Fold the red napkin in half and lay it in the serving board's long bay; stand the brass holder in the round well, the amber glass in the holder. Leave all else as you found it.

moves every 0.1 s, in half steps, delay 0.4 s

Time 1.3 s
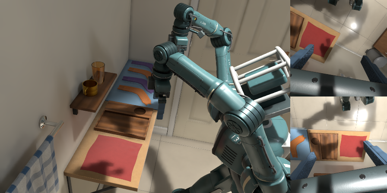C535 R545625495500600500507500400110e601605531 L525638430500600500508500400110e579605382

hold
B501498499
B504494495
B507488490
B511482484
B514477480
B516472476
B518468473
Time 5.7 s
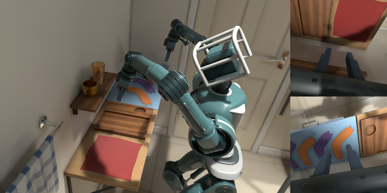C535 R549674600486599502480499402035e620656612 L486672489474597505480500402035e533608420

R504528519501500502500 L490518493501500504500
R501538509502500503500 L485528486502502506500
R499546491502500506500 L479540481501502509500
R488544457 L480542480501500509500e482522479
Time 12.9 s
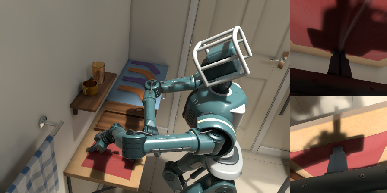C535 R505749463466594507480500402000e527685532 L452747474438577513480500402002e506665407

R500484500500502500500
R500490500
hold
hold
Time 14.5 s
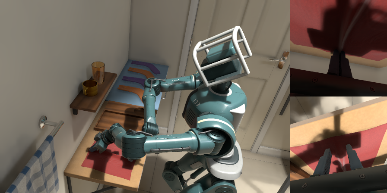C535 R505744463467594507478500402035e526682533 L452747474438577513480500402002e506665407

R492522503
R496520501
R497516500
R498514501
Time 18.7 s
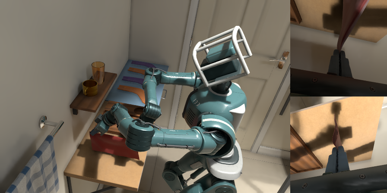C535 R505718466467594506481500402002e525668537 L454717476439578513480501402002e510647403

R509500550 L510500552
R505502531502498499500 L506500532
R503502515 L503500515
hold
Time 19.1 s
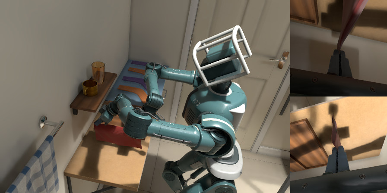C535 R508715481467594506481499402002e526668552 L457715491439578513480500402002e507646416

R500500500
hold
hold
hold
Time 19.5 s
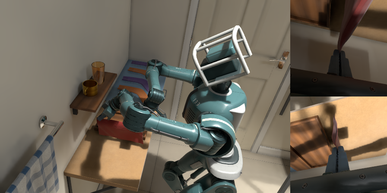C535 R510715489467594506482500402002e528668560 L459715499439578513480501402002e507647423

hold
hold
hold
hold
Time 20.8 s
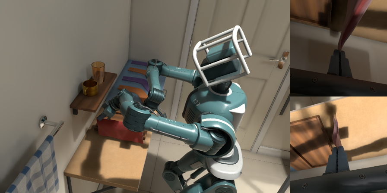C535 R510716491467594506482500402002e529668561 L458715500439578512481501402002e507647424

R503528569 L505524568
R504532566 L505530565
R506538562 L507534561
R505542558 L508538559
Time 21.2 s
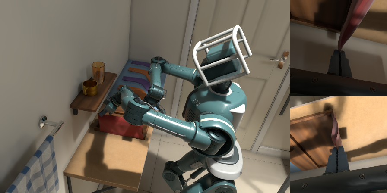C535 R510719503466594506482499402002e534670574 L458719512439578511482500402002e506651437

R506542552 L507538554
R506544550 L509540550
R509544543 L509542543
R507542537 L507542537
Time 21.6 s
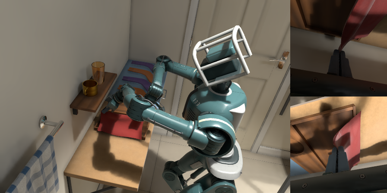C535 R511727519466594506482500402002e543673587 L460726528439578511483500402002e509658452

R505540534 L505538531
R504536529 L506536528
R502528520 L504528522e517532520
R502518513500500500516 L502518513500500500516e510530510
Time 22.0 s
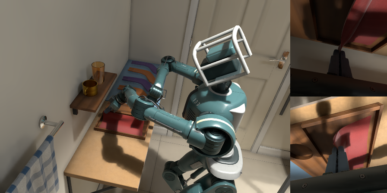C535 R513737529466594506482500402002e552678596 L461735538439578511483500402002e513666463

R502508506 L501508504e504514502
hold
hold
hold
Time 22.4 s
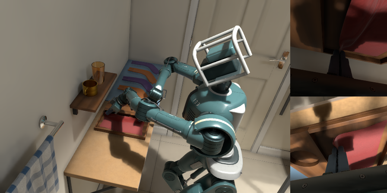C535 R513744534466594506482499402002e557681600 L462742544439578511482500402003e517674470

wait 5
R502490499 L500490500
R504478499500500500540 L499480498
R510458500500500500540 L498468487
R514438499500500500540 L495460469
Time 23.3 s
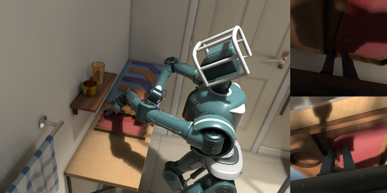C535 R514744535466594506482500402018e558681601 L462743544439578511482500402018e518676470

R518420501500500500540 L491462440
R524408502502500499540 L487468418500500500532
R526402501502500499540 L485472405
R519402499501498502533 L488474398499500498500
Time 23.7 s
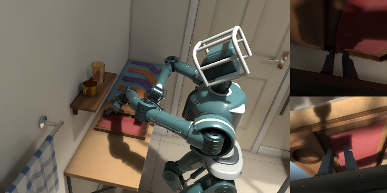C535 R515740535466594506482499402028e559679601 L462739543439578511482500402018e516673469

R499408488501496504500 L498476398498502494500
R477414472500492507500 L511474400500504490500
R455424459500488507500 L529470407500508483500
R439428450500484510500 L543464409500510476500
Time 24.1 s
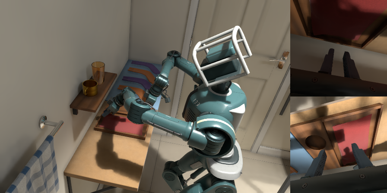C535 R519723535466594506482500402059e560670603 L460732530438578511482500402022e508663452

R435430448499484513500e461462459 L551464414498512474500
R434428447499484513500 L555464413498512474500
R434428447499484513500 L557464412500512473500
R434428447499484513500 L557462412499514471500
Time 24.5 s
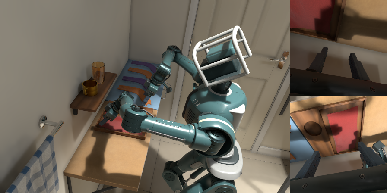C535 R515701530461592504488499401088e555661599 L462725505444582513479502402050e505655429

R434428447499484513500 L555462413499514471500
R436428445499484513500 L555462413500512473500
R436428445501484514500 L557460412500512473500
R434430447501484514500 L557460412499514471500
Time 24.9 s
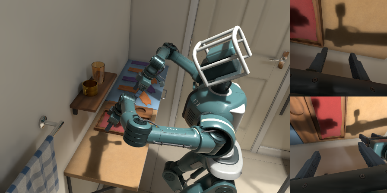C535 R501686518453588499500498400088e547653589 L474717486462591517471506404050e509649405

R433438455500486510500 L554464418498514474500
R427446464499488508500 L549464425500512476500e548502443
R422458478 L536472441499508481500
R420470489499496506500 L523482461498506487500
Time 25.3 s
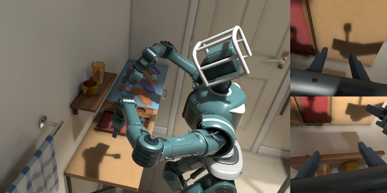C535 R486670506446584493512499401088e540646578 L486708467482596520464513408050e518649385

R420480499500498503500 L511494482
R425484502
R444488501
R464492501
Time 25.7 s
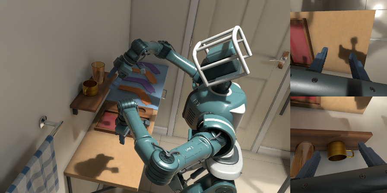C535 R470658499442580488521500402088e536642566 L497701451500598521459519411050e528650372

R484498502
R494500502
hold
hold
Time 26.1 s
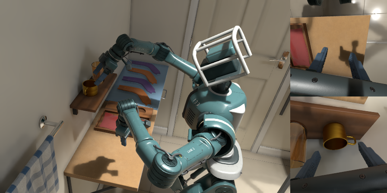C535 R455654498441580487522500402088e533641556 L498700449503598520458519411050e529651371

hold
R498504501
R498508501500502500500
R497510500
R496512501500502500500
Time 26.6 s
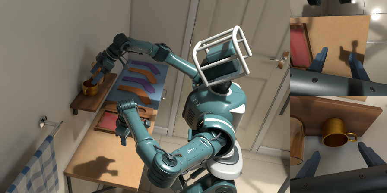C535 R453654499441579487521500402088e533641555 L498700449503598520458519411050e529651371

R496512501500502500500
R498510501500502500500
R498510501500502500500
R497512502499502498500
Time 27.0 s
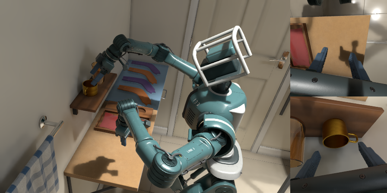C535 R452655499440579488520500402088e532641555 L498700449503598520458519411050e529651371

R496512501499504498500
R496510501
R497510500
R498510501500502500500
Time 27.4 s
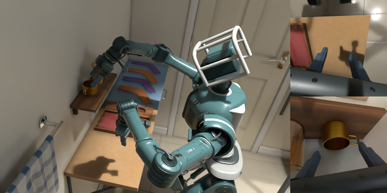C535 R452657499440579489519500402088e532642555 L498700449503598520458519411050e529651371

R497510502
R496510501500502500500
R497510500
R497512500
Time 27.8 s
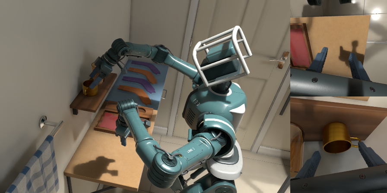C535 R451660499441580489517500402088e532643555 L498700449503598520458519411050e529651371

R498512501
R498510501
R497510500
R497510500
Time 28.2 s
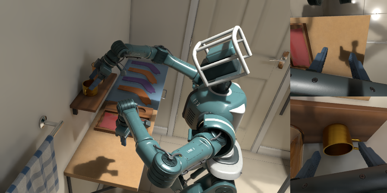C535 R450662499440580490516500401088e531644555 L498700449503598520458519411050e529651371

R499510498
R497510500
R497510500
R497510500
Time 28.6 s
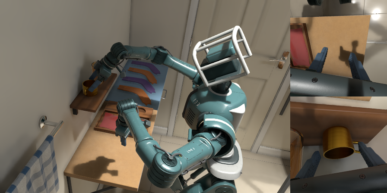C535 R450664499440580490516500401088e531646556 L498700449503598520458519411050e529651371

hold
R500504500
R500502500500500500470
R500500500
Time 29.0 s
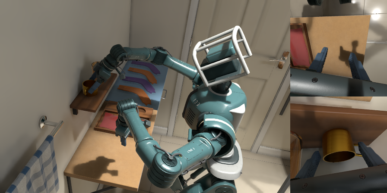C535 R449666499440580490516500401088e531647556 L498700449503598520458519411050e529651371

hold
hold
hold
hold
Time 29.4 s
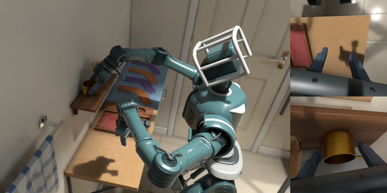C535 R449668499440580490516500401085e531647556 L498700449503598520458519411050e529651371

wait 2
R502494499
R503486500
R509476499
R518474497
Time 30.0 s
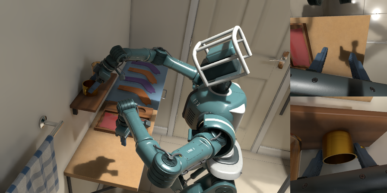C535 R449668499440580490516500401068e531647556 L498700449503598520458519411050e529651371

R536478496
R558486498
R580494498
R593502502
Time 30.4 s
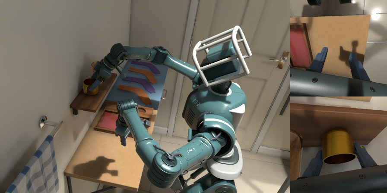C535 R450664499441580490516500401068e531646556 L498700449503598520458519411050e529651371

R593512509
R589522520500498500500
R574538537
R556554553502496499500
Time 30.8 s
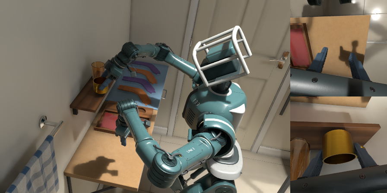C535 R464662498440580490516500401068e534643562 L498700449503598520458519411050e529651371

R544566564502496499500
R539572568500494500500
R541574569499494498500
R539570568499494498500
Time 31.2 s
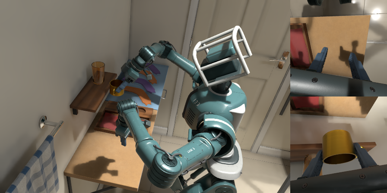C535 R482668504440579489517500402068e539645575 L498700449503598520458520411050e529651371

R538570569502496499500
R538570569502496499500
R541572569500494500500
R539570568500494500500
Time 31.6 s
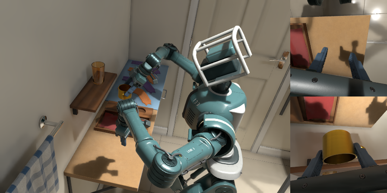C535 R490682516441579487521500402068e548655591 L498700449503598520458520411050e529651371

R538572569502494499500
R537570567502494499500
R539572568500496500500
R537570565500496500500
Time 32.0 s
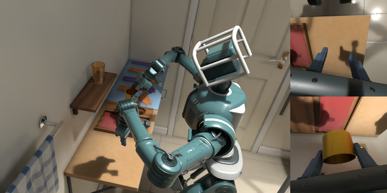C535 R499697531441579485525500403068e564665605 L498700449503598520458520411050e529651371

R530568555500496500500
R522566544
R512562531
R505554521
